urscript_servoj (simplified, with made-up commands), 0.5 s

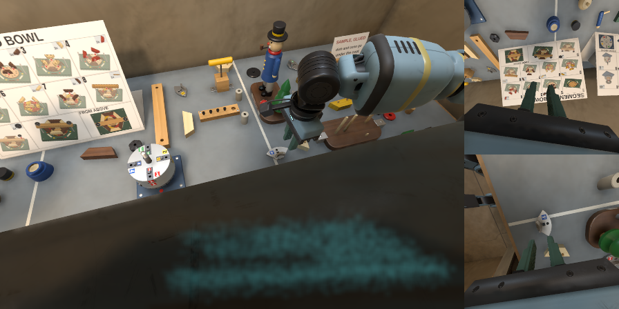R joints 92 57 -94 124 77 -83 156, 370 -249 78, 0 -1 -100, 100 3 0, 24. L joints 147 77 -118 122 82 -72 25, 467 380 315, 58 -1 -82, 30 94 19, 21. Torso joints 493. Base. Head -15 60. Camera 111 -17 539, 48 -13 -87, -26 -97 0
right: servoj([1.6082, 1.0030, -1.6339, 2.1622, 1.3426, -1.4483, 2.7181])
right: rq_move(200)
left: servoj([2.5693, 1.3463, -2.0508, 2.1250, 1.4273, -1.2591, 0.4311])
left: rq_move(205)
set_torso([0.493])
set_base([0.000, 0.000, 0.0000])
set_head([-0.2604, 1.0458])

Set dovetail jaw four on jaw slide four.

right: servoj([1.5406, 0.9599, -1.6548, 2.1261, 1.2782, -1.3924, 2.7380])
set_base([0.000, 0.000, 0.0002])
